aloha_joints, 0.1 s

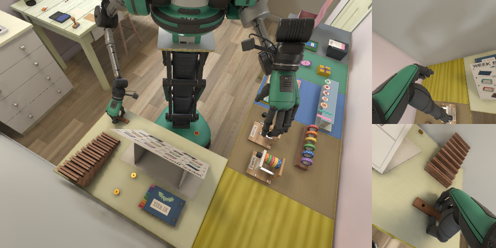R joints -38 39 -6 105 -10 -40 69, 263 -371 796, 0 0 -100, 90 -44 0, 9, tips 17 29 106, 18 62 108, 6 44 68, -10 40 61, -21 40 55. L joints 57 25 -20 101 31 -110 24, 540 203 1295, 0 0 -100, -100 0 0, 96, tips 15 12 123, 21 -106 124, 4 -106 125, -13 -107 122, -28 -104 102. Torso joints 444. Base. Camera 824 -46 1739, -49 5 -87, 2 100 5
[0.989, 0.429, -0.351, 1.756, 0.537, -1.913, 0.418, 1.00, 0.015, 0.012, 0.123, 0.021, -0.106, 0.124, 0.004, -0.106, 0.125, -0.013, -0.107, 0.122, -0.028, -0.104, 0.102, -0.655, 0.686, -0.113, 1.836, -0.181, -0.693, 1.205, 0.09, 0.017, 0.029, 0.106, 0.018, 0.062, 0.108, 0.006, 0.044, 0.068, -0.010, 0.040, 0.061, -0.021, 0.040, 0.055, 0.444, 0.000, 0.000, 0.000]

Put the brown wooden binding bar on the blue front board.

[0.989, 0.428, -0.352, 1.755, 0.537, -1.912, 0.418, 1.00, 0.015, 0.012, 0.123, 0.021, -0.106, 0.124, 0.004, -0.106, 0.125, -0.013, -0.107, 0.122, -0.028, -0.104, 0.102, -0.660, 0.693, -0.108, 1.845, -0.172, -0.699, 1.203, 0.00, 0.017, 0.033, 0.104, 0.019, 0.055, 0.105, 0.006, 0.044, 0.066, -0.010, 0.040, 0.058, -0.021, 0.040, 0.053, 0.444, 0.000, 0.000, 0.000]
